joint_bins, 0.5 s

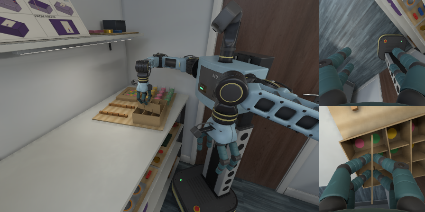R joints 87 63 -82 122 -88 96 19, 403 -224 135, -1 -1 -100, -77 -64 1, 0, tips 19 -6 131, 19 7 131, -19 7 131, -19 -7 130. L joints 122 90 -101 131 -76 106 -47, 331 331 209, 0 0 -100, 0 -100 0, 76, tips 19 46 131, 19 -46 131, -19 -46 131, -19 46 131. Torso joints 702. Base. Camera 597 577 555, -30 -82 -48, -94 34 1

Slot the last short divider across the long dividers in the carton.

125 123 128 125 124 128 83 0 128 128 128 128 128 128 128 128 128 128 128 128 128 128 128 128 128 128 128 174 128 128 128 128 128 128 128 128 128 128 128 128 128 128 128 128
